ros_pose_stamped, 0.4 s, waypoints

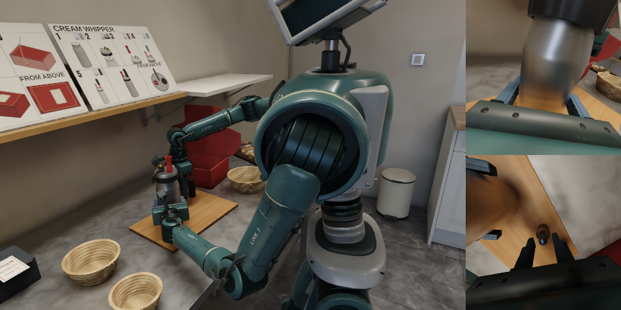R 528 -224 77, -1 0 -100, 80 -60 0, 34. L 527 -123 82, 52 -85 -10, -85 -52 1, 77. Base. Camera 25 696 598, 29 -89 -35, -95 -30 -3
right_pose: {position: {x: 0.5283, y: -0.2240, z: 0.0766}, orientation: {x: 0.896, y: 0.445, z: -0.004, w: 0.000}}
right_gripper: {position: 0.0343}
left_pose: {position: {x: 0.5274, y: -0.1234, z: 0.0817}, orientation: {x: 0.648, y: -0.360, z: 0.584, w: 0.331}}
left_gripper: {position: 0.0773}
base: {forward: 0.0000, left: 0.0000, turn_left: 0.000}

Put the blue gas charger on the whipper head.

right_pose: {position: {x: 0.5278, y: -0.2237, z: 0.0569}, orientation: {x: 0.896, y: 0.445, z: -0.004, w: 0.001}}
left_pose: {position: {x: 0.5276, y: -0.1234, z: 0.0829}, orientation: {x: 0.648, y: -0.358, z: 0.584, w: 0.333}}
left_gripper: {position: 0.0636}
base: {forward: -0.0003, left: -0.0001, turn_left: 0.000}
